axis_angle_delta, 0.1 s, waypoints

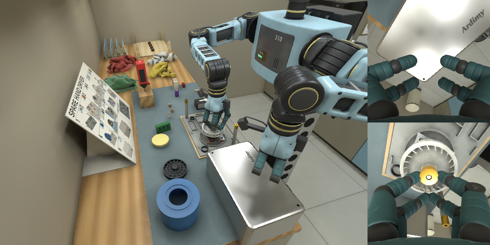R 382 123 958, -4 8 -100, -90 -44 0, 20, tips 18 -18 130, 19 18 131, -19 6 126, -19 -5 126. L 382 414 1044, 0 -1 -100, -74 -67 0, 28, tips 19 22 110, 19 -22 109, -19 -22 109, -19 22 109. Base. Camera 655 659 1440, -20 -76 -62, -96 28 -3

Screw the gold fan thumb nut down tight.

right position: 0.3 0.3 0.0; rotation: 0.03 -0.02 -1.00 13.2; gripper: 0.4; thumb: 0.0 1.8 -0.8; index: 0.1 -2.8 -1.3; middle: 0.0 -1.4 -0.8; ring: 0.0 1.2 -0.7
left position: -0.1 0.0 0.1; gripper: 2.8; thumb: 0.0 0.1 0.0; index: 0.0 0.0 0.0; middle: 0.0 0.0 0.0; ring: 0.0 0.0 0.0
base: 0.0 -0.1 0.0
